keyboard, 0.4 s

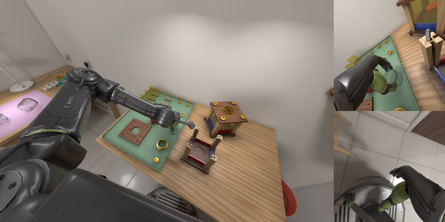R 268 979 -258, -37 77 52, 52 64 -57, 96, tips 15 -12 123, 21 106 124, 4 106 125, -13 107 122, -28 104 102. L 42 519 352, 0 100 0, -34 0 -94, 44, tips 15 -16 124, 24 -74 125, 6 -77 125, -10 -41 61, -21 -40 55. Base. Head 19 48. Camera 1424, 0 74 67, 100 0 0

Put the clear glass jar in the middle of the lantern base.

L> a1 r8 x15 ring 0 -1 -4 little -1 -1 -3
